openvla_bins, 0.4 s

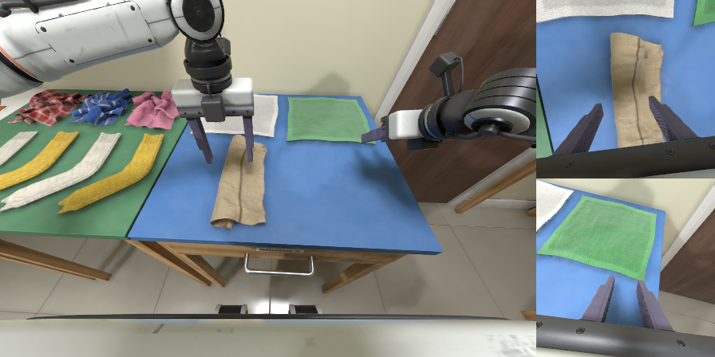R 283 -109 483, -4 -6 100, 100 -6 3, 41. L -90 -53 430, 0 62 78, 100 -4 3, 84. Base. Head 0 52. Camera 1178, 0 -62 -78

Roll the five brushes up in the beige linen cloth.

137 117 150 136 138 145 82 125 139 136 129 142 144 168 128 128 128 128 128
